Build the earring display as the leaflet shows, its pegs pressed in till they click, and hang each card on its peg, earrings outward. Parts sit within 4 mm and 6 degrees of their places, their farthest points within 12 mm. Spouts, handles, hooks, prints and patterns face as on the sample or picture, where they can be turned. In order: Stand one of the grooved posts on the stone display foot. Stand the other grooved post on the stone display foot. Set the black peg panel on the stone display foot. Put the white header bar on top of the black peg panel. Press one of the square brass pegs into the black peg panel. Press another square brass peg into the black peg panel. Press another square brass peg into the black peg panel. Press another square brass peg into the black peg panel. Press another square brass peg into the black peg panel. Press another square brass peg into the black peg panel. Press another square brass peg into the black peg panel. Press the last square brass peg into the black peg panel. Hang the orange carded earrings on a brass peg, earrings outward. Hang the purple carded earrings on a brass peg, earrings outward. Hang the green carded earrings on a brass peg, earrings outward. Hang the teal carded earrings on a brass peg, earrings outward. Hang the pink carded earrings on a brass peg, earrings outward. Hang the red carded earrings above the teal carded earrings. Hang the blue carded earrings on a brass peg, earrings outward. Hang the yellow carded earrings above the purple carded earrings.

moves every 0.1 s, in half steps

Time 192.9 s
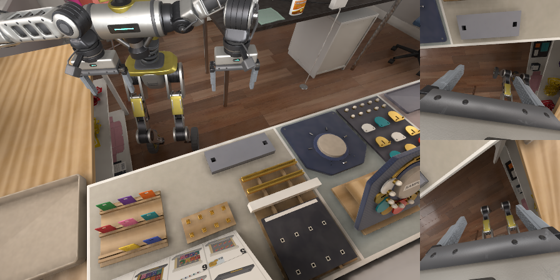C556 R418608370500600500400500495110e349565387 L514608371500600500400500495110e530558442

hold
B500500504
B500500516
B500500531
R503500501 L503500501 B500500546
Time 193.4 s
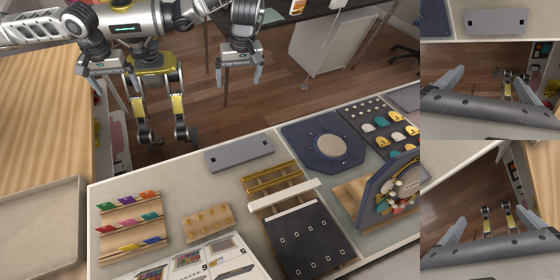C556 R422608371500600500400500490110e352566384 L519608376500600500400500490110e532558447

L503500503 B500500557
R503500501 B500500566
B500500571
B500500572
B500500569
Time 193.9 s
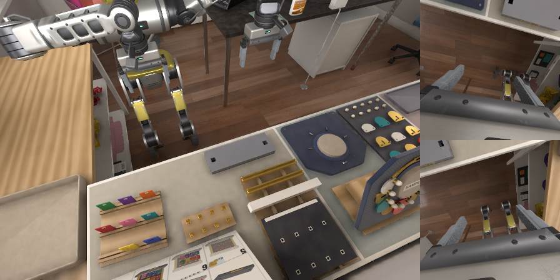C556 R449608377500600500407500464110e375566373 L540608408500600500407500464110e534558477

B500500563
B500500553
B500500541
R499500498 L499500498 B500500526
B501500512
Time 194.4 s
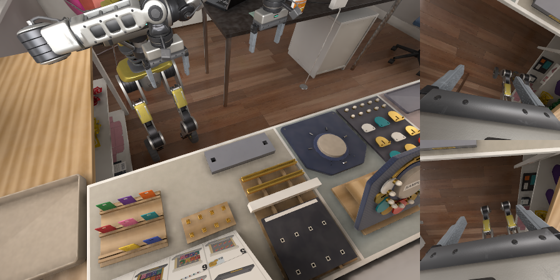C556 R463608384500600500414500450110e394565368 L549608429500600500414500450110e531558499

R497500497 L499500496 B506500508
B517500515
R502500499 B530501529
L504502499 B542502541
B551502551
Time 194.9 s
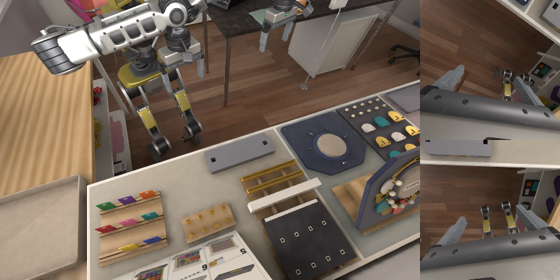C556 R479608378500600500419500442110e408565357 L559608431500600500419500442110e534558498

R502502499 L501502502 B558503559
B563504564
L503502501 B565504566
R503500501 B565504566
B562504563
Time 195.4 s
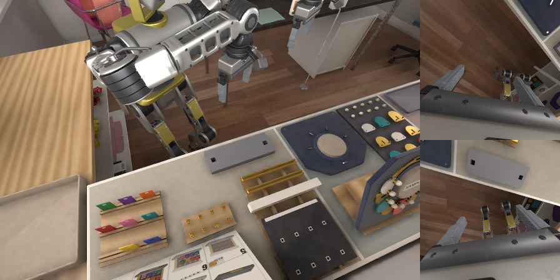C556 R520608369500600500435500424110e455566332 L585608440500600500435500424110e544558500

B557503558
B550502551
B541502542
B530501530
L498498501 B518500518
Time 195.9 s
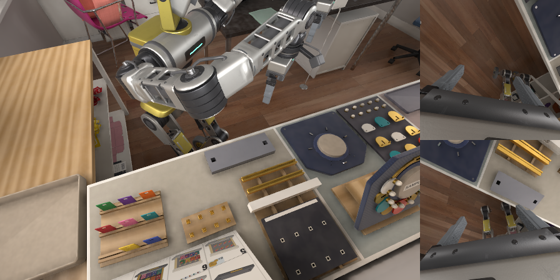C556 R548609369500600500448500415110e493566322 L601608449500600500448500415110e552558502

R495498497 L497498497 B506500505
B501500490
B501500475
L501500497 B504500460
B507500448
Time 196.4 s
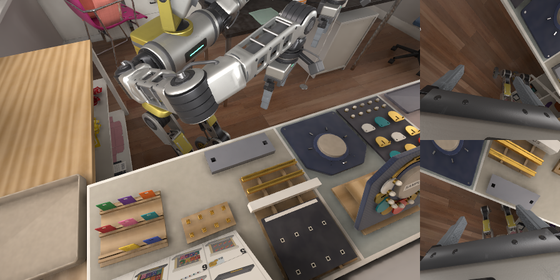C556 R545608363500600500443500418110e489566318 L603608439500600500443500418110e558558495

L501500497 B508500438
R499500498 B509499431
L499500498 B509499427
B509499427
B508500432
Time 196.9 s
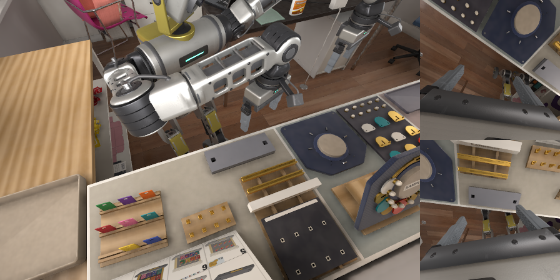C556 R529608338500600500422500437110e466566312 L607608395500600500422500437110e577558465

B507500440
B506500450
B504500462
L501498502 B502500477
R501500502
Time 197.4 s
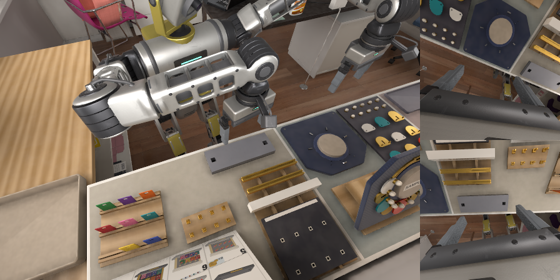C556 R519608328500600500414500449110e450566311 L604608374500600500414500449110e586558443

R501500504 L501500504
hold
hold
L500500500
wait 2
R500504500506506498500 L499500496494494500500
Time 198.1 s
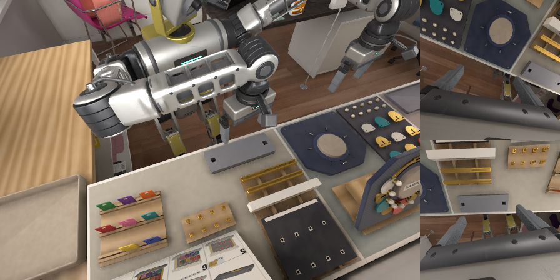C556 R519608329500600500414500449110e450566311 L604608374500600500414500449110e586558444

R500510500513514494500 L495502491486488503500
R501518502524526490500 L491506484472478505500
R499526503534540489500 L487506475459466509500
R499530503544552487500 L485506469446458516500
R501528502553560487500 L482506464439456520500
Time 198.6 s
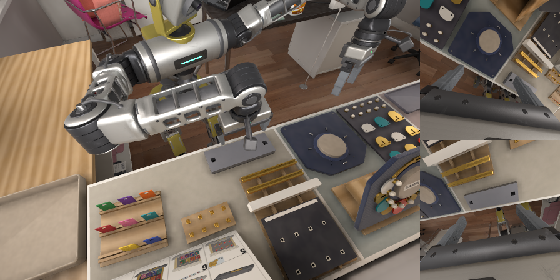C556 R519614329513596523404518478110e442574306 L601609369497595470430476433110e587568455

R501524502558562489500 L479508461437456527500
R497518499559562493460 L478508459437458533460
R497512497558562498460e435548488 L475510456441462539460
R497508497559560501460e437542494 L470512455444468546460
R496504495561558505470 L465516453450476552464
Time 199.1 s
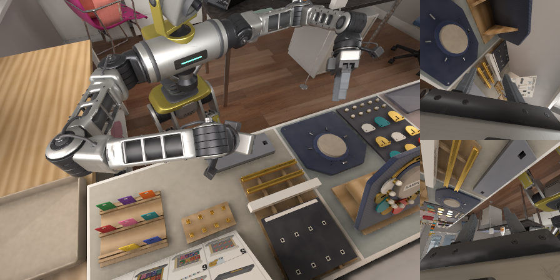C556 R519618329541573554412516545059e425588301 L595612358490562422472423442059e587600468

R495500491559556508500 L463520451459484556500
R495496491547542508500 L467518458477492544500
R496496493534528506500 L477514470489496531500e506482494
R498496494527522504500 L482512478495500523500e508470493
R498498494527520504500 L482514478497502522500
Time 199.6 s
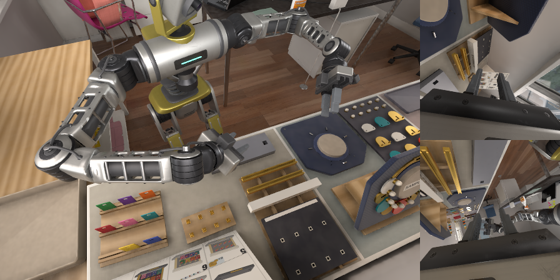C556 R518617327559552562434487574040e414596302 L587616348479539411508409458034e586604468

R498498494525520504500 L482512478497500522500e509466491
R497498492525518504500 L488516483499498522500e506502487
R498496494522516503500 L484516482503502520500e506542479
R497496492522516503500 L479520480508506518500e507556470
R497496492523516505500 L478518478508506516500e505556465
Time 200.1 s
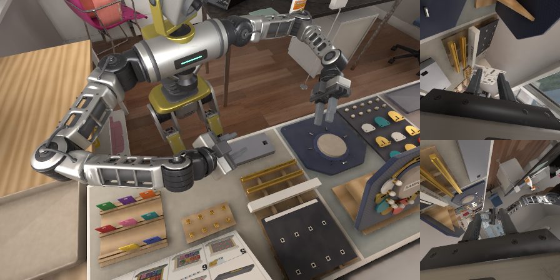C556 R517616325568540561448468579040e409599303 L582620343470535411525413457034e588606463

R497496492523516505500 L480518479508504518500
R498496494520516504500 L481518481508504518500
R496494489532522506500 L468530473517508526500
R493490479552532510500 L446554459533516537500
R491488472565540512500 L430574449552520542500
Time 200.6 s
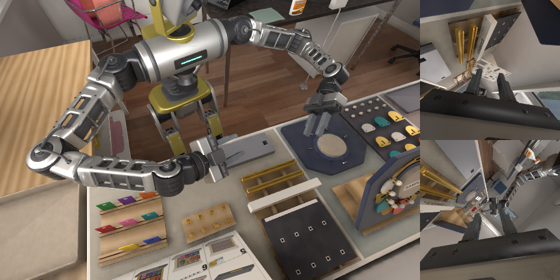C556 R516615322578527557467441574040e402602305 L574628335455540420540429442034e589620449

R489488468568542513500 L425584451563522538500
R488488464570542515500 L425586459568520528500
R487488460572542514500 L429586469570520519500
R486492458574542513500 L440576478563518511500
R484494457574542513500e460490520 L455560485548514505500
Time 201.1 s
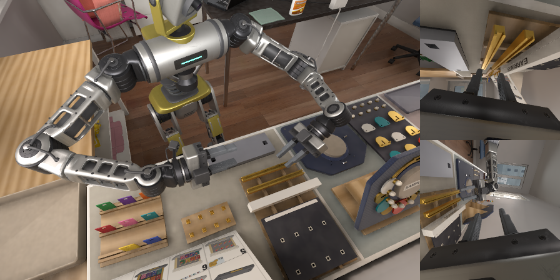C556 R513612312594507533498404527040e391604310 L554650325431562463537486408034e587627417

R481498456577540515500 L472540492530508501500
R479502454577540515500 L487520498515504499500
R477508455574542513500
R473512456572542514500 L500502500
R470518460570540515500
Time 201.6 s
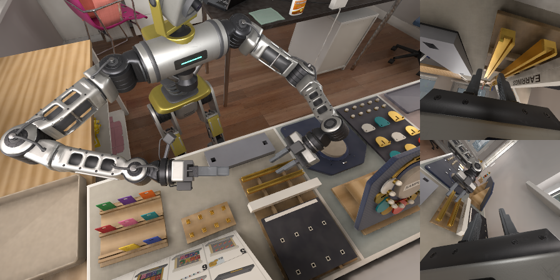C556 R506613300600508499507410456040e382600316 L551656324430567476533500405034e584627409

R469522464568540515500
R466526467567542518500
R460530469566542520500e485442513
R455536473564544521500e492452513
R449542481564548523500e492474513
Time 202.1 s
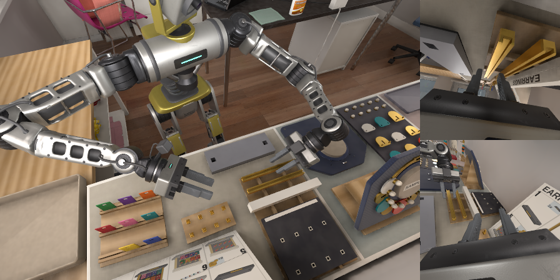C556 R496621291591533473491453412040e377587319 L551656324430567475533500406034e584627409

R444544485563550525500e487496513
R438546491560550529500
R434546499554550530500
R437540502546548529500 L500500500
R446532503535540524500
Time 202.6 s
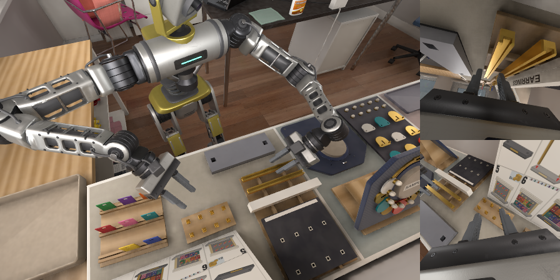C556 R480632290562569464455494411040e375585322 L551656324430567475533500406034e584627409

R463522502523528518500
R477514501513516513500
R490506501506508506500
hold
hold
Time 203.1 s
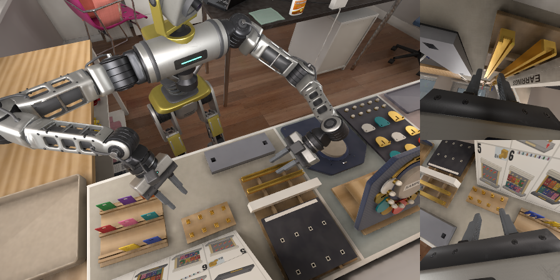C556 R474635290550579465442500418040e376584321 L551656324430567475533500406034e584627409

L495504497502500499500
L491510497
L483518493
L476526491
L476526491
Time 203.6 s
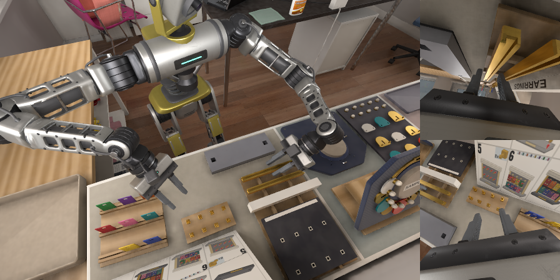C556 R474635290550579465442500418040e376584321 L548659323430567476533500405034e583629408

L479522492
L485514494
L491510497
hold
hold
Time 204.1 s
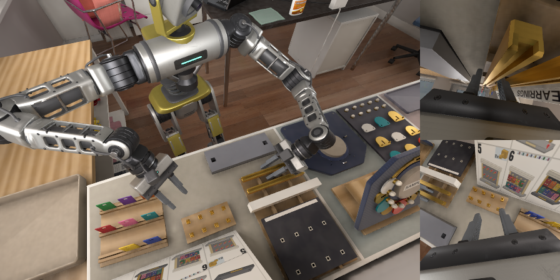C556 R474635290550579465442500418040e376584321 L544663322430567476533500406034e581631407

L500500500500500500466
hold
hold
hold
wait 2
L500490500
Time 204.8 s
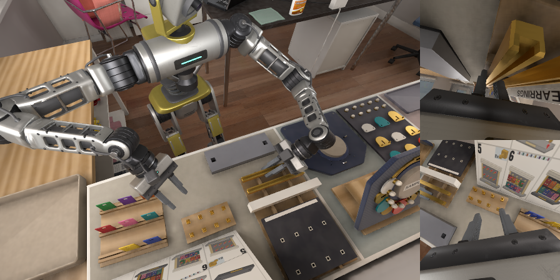C556 R474635290550579465442500418040e376584321 L544663322430567476533500406016e581631407

L500478500
L498456501495504497500
L492440503488512496500
L487434504473526490500
L480440504461540484500
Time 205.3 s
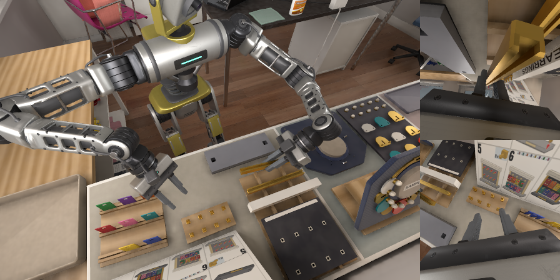C556 R474635290550579465442500418040e376584321 L542652322430567476523490403016e583627406

L475450506451550478500e507482496
L469458508444556478500
L465464509442558479500
L461468509442558479500
L459472509444558477500
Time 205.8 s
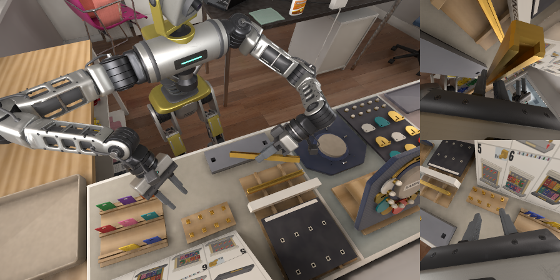C556 R474635290550579465442500418040e376584321 L532640325432569476465441427016e584625405

L460474511444558477500
L459476509444560478500
L457478510444560478500
L455480511444560478500
L453482511444560477500
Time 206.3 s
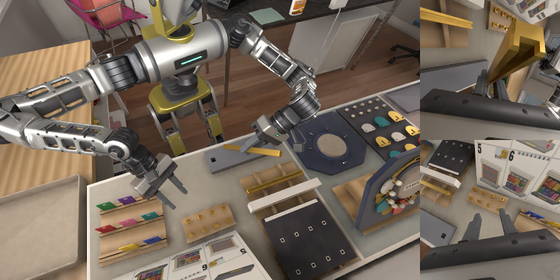C556 R474635290550579465442500418040e376584321 L521634328434571477428431494016e582625402

L453486511446560476500
L454488513446560478500
L454490513447562480500
L453492511446562478500
L451496512446562478500
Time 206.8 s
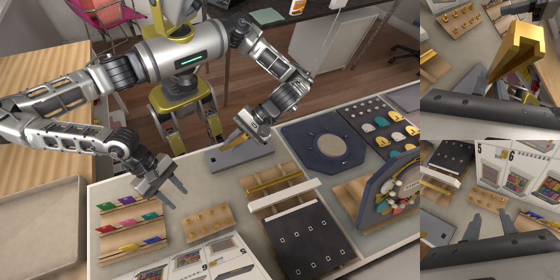C556 R474635290550579465442500418040e376584321 L508631331436573477434462564016e579626397

L451502512446560478500
L451510512451556480500
L453518511459548484500
L463524510473534490500
L477522508485518494500
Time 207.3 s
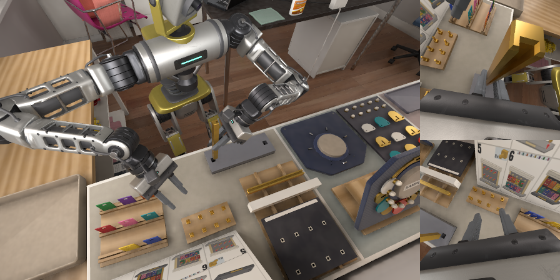C556 R474635290550579465442500418040e376584321 L497636334437574478465498594016e575628393

L489512504
hold
L500500500500500500500
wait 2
L500502500
L500506500
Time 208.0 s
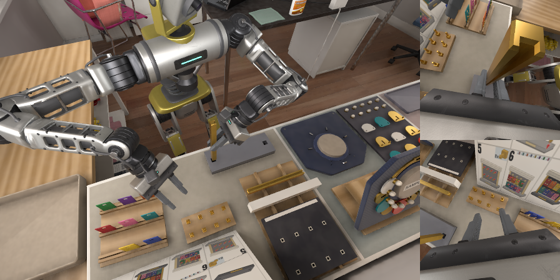C556 R474635290550579465442500418040e376584321 L496637334437574477466500594016e574629393

L500510500498500501500
L498514501
L498516501
L500516500
L502512499
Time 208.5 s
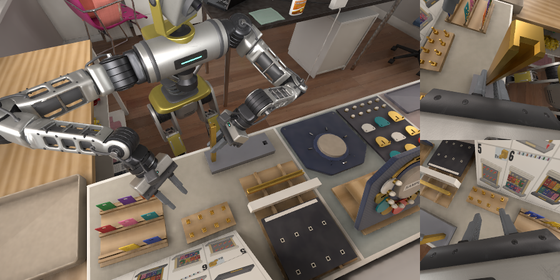C556 R474635290550579465442500418040e376584321 L496640334437574477466501594016e574631395

L502512499
hold
hold
hold
L499514498501500497500
L497520499
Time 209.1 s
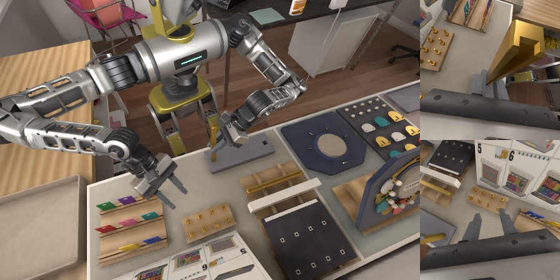C556 R474635290550579465442500418040e376584321 L496641334436573477466501594016e574632395

L497526499501500497500
L497526499
L499518498
hold
L502508499
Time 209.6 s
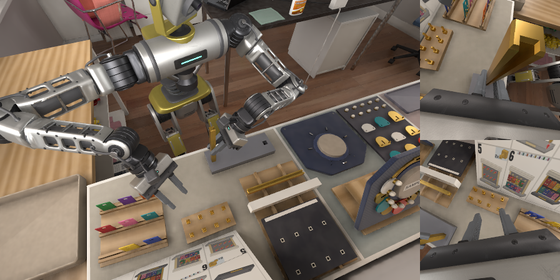C556 R474635290550579464442500418040e376584321 L495644334437574477466500594016e574633396

L502504499500500500500e505496503
L502502499
L502502499499500498518
hold
hold
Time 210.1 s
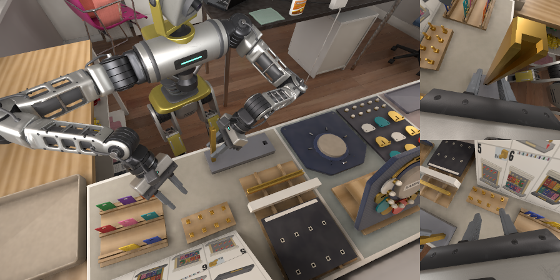C556 R474635290550579465442500418040e376584321 L496644334437574477467501594034e574632396

hold
hold
L507492502
L515482506
L528468510503496501500
L540460512510490505500
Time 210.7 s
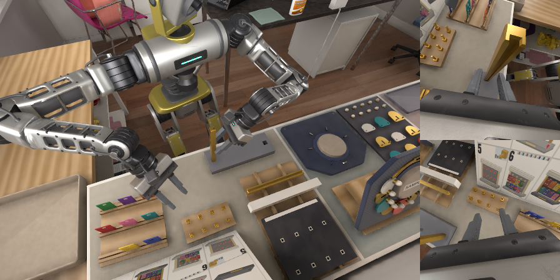C556 R474635290550579465442500418040e376584321 L500639335437574477464499593034e576630397

L553464508525472511500
L561474501542452518500
L566488491554438524500
L570502483561430526500
L571512479566426527500
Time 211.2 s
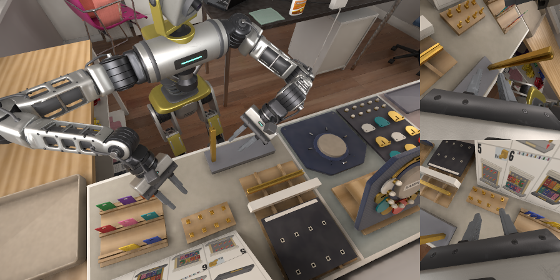C556 R474635290550579465442500418040e376584321 L517635333435572477430454554034e582627404

L570514477566424527500
L568518475566426529500
L567522473568426528500
L565524474568426528500
L565524472568426528500
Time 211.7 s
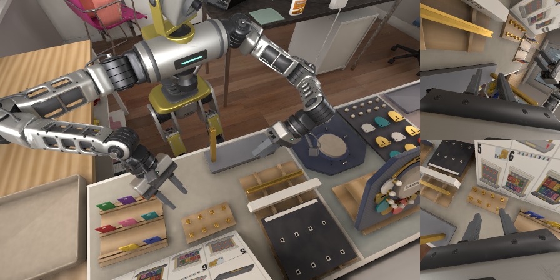C556 R474635290550579465442500418040e376584321 L535641327433570476439429465034e584625407

L565526472568428528500
L562530471568428528500
L558534470570428527500e499488484
L554536467570430527500e495488478
L546538466568432528500e491492473
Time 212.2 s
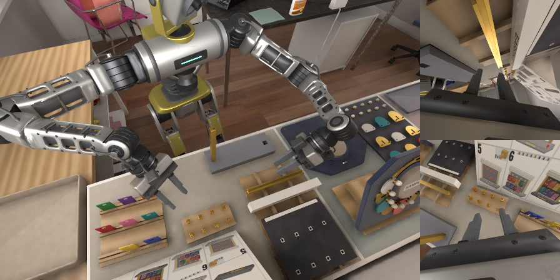C556 R474635290550579464442500418040e376584321 L550648319431568476492460409034e584623403

L534542468563436525500
L517536475548450518500
L506526485532468513500
L500512494516484505500
L499504498
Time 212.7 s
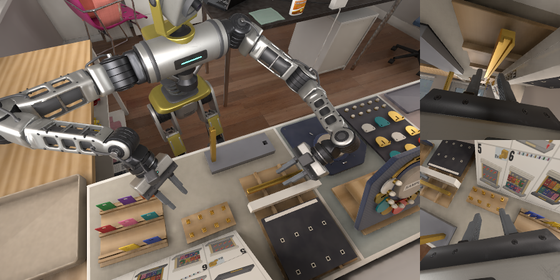C556 R474635290550579465442500418040e376584321 L554656314430567476533500406034e581623398

hold
hold
L496504499
L491510497
L481518494
L476524491
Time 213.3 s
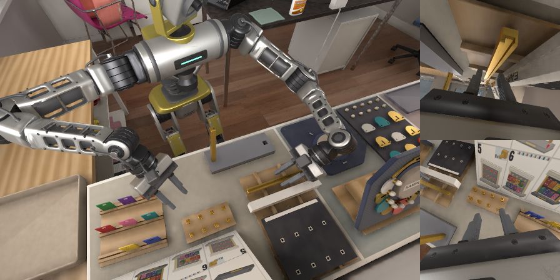C556 R474635290550579465442500418040e376584321 L553657313430567476533500405034e580624398

L475526489498500501500
L478522490
L485514494
L492508496
L497504499
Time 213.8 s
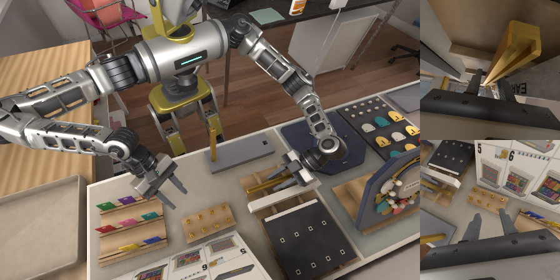C556 R474635290550579465442500418040e376584321 L548663311430567475533499405034e578627396

hold
L500500500500500500466
hold
hold
hold
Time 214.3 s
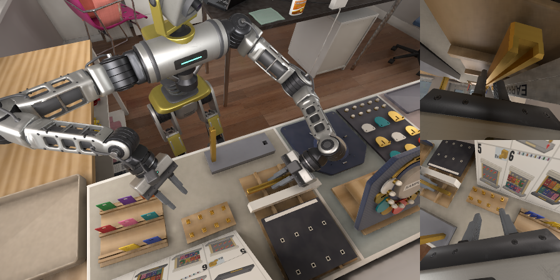C556 R474635290550579465442500418040e376584321 L547663311430567475533499405016e578627396

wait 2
L500490500
L500476500
L501454504502500493500
L501438510506500485500
R500500500 L503432520513500468500
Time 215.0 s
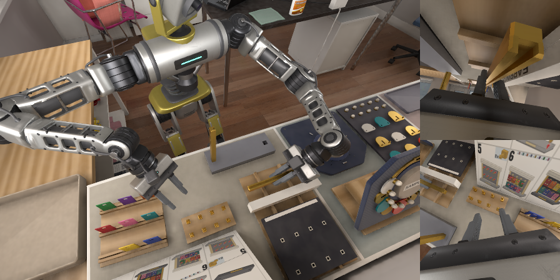C556 R474635290550579465442500418040e376584321 L547657312432570476533499405016e580623397

L504436532518500454500
L508444542523500442500
L509454552523500437500
L507460559525500435500e504430482
L506462563525500435500e500428481
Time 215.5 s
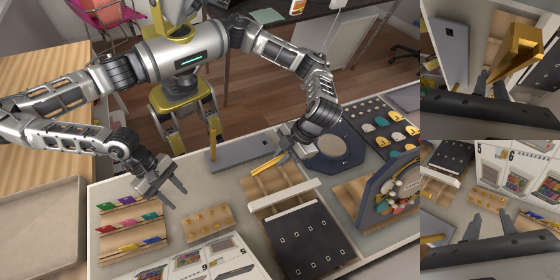C556 R474635290550579465442500418040e376584321 L549641324479598493533500406016e584605394

L505464566525500435500e495420478
L506470570525500435500e485408475
L505474572525500435500e477402474
L504480575523500437500e468406473
L501496573523498442500e461422471
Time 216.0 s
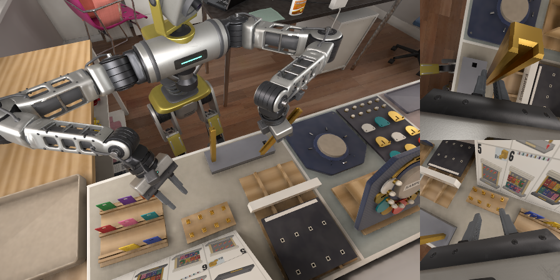C556 R474635290550579465442500418040e376584321 L551633342539591513533500406016e580582387

L501508567521498449500e456440468
L500516551515500463500e461460473
L500518532508500480500e473472484
L499512515e487484494
hold
